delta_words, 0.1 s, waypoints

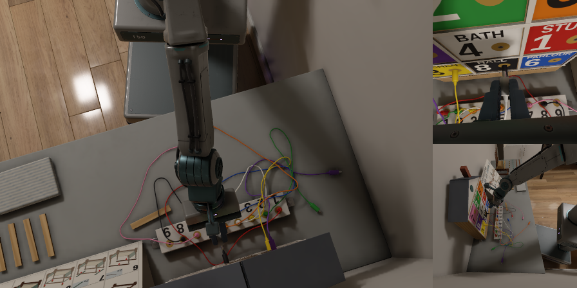R 0 1102 27, 16 81 -56, -96 0 -27, 11. Camera 1309, -1 98 21, 100 1 0

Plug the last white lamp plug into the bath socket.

R right 6 up 2 near 12 cw 1 close 11
